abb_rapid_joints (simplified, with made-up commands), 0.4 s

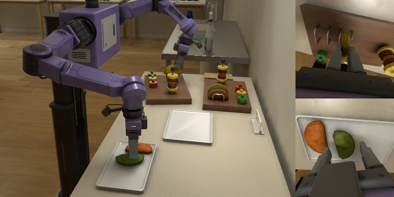R joints 124 96 44 98 -67 -94 13, 399 -549 62, 0 0 -100, 31 -95 0, 72. L joints 111 53 59 109 -39 -95 -87, 427 211 129, -25 -7 -97, 27 -96 0, 20. Torso joints 811. Base. Camera 672 -1480 649, -21 90 -39, 97 23 1
T_ROB_R: MoveAbsJ [123.7,96.3,43.9,97.5,-67.4,-93.6,13.1], v10, fine, tool0;
T_ROB_R: g_MoveTo 71.8;
T_ROB_L: MoveAbsJ [111.4,52.5,59.1,109.2,-39.4,-94.9,-87.4], v10, fine, tool0;
T_ROB_L: g_MoveTo 20.2;
Set_torso [810.8];
Set_base [0.0,0.0,0.0];

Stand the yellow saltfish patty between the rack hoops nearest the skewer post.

T_ROB_L: MoveAbsJ [107.5,51.5,58.0,108.3,-44.1,-90.1,-89.5], v80, fine, tool0;
T_ROB_L: g_MoveTo 18.7;
Set_base [-0.1,0.0,0.0];
